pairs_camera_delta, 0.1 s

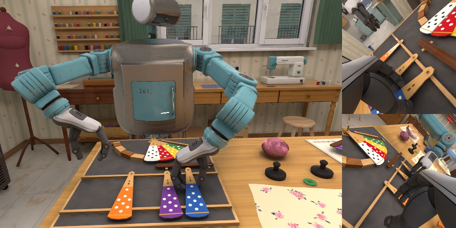R -222 112 587, 1 95 30, 100 -2 4, 42, tips 15 18 125, 21 75 126, 4 76 125. L 51 187 580, 2 95 30, 100 -3 4, 26, tips 16 -22 125, 22 -62 125, 4 -65 126. Base. Camera 385, -1 -95 -30

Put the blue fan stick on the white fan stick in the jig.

R: position x=+0 y=+0 z=+0 grip=+1 thumb thumb_x=+0 thumb_y=+0 thumb_z=+0 index index_x=+0 index_y=+0 index_z=+0 middle middle_x=+0 middle_y=+0 middle_z=+0 | L: position x=+0 y=-16 z=-6 rotation rx=+0.0 ry=+0.0 rz=+0.1 grip=-15 thumb thumb_x=+1 thumb_y=-8 thumb_z=-2 index index_x=+0 index_y=+5 index_z=-2 middle middle_x=+0 middle_y=+4 middle_z=-1 | base forward=+0 left=+0 turn_left=+0.0
